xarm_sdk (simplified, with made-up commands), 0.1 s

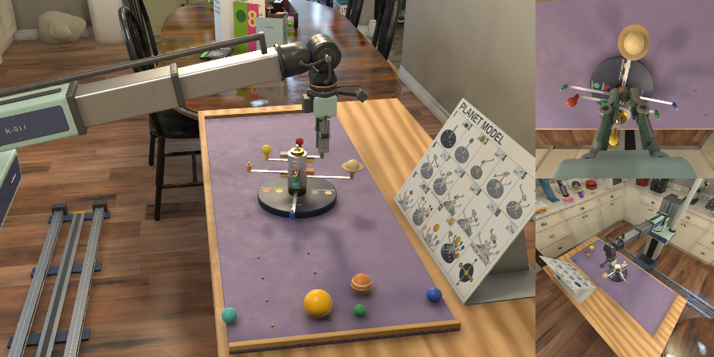R 911 17 160, 2 2 -100, 0 -100 -2, 16. Camera 594 -1371 819, 12 88 -47, 99 -14 -2
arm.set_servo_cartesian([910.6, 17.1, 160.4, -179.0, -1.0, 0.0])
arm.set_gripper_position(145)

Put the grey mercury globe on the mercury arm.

arm.set_servo_cartesian([910.6, 17.1, 160.1, -179.0, -1.0, 0.0])
arm.set_gripper_position(288)
